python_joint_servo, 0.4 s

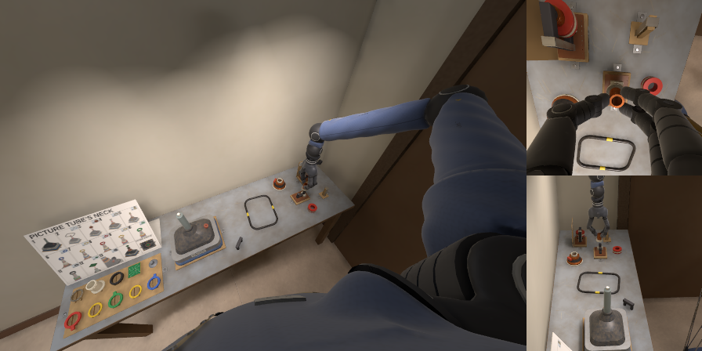R joints 88 53 -121 93 -58 -2 -61, 717 -459 133, -3 0 -100, -98 -18 3, 15, tips 0 -18 176, 15 19 178, -15 19 178. Torso joints 879. Base. Camera 133 -30 972, 64 -17 -75, -27 -96 0
arm.servo_j([1.530, 0.924, -2.119, 1.620, -1.010, -0.038, -1.063])
arm.gripper.move(0.015)
arm.move_thumb(0.000, -0.018, 0.176)
arm.move_index(0.015, 0.019, 0.178)
arm.move_middle(-0.015, 0.019, 0.178)
torso.move(0.879)
base.move(0.000, 0.000, 0.000)

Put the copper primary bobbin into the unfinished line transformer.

arm.servo_j([1.513, 0.928, -2.107, 1.606, -1.008, -0.041, -1.087])
arm.gripper.move(0.001)
arm.move_thumb(0.000, -0.009, 0.173)
arm.move_index(0.015, 0.013, 0.176)
arm.move_middle(-0.015, 0.012, 0.176)
torso.move(0.877)
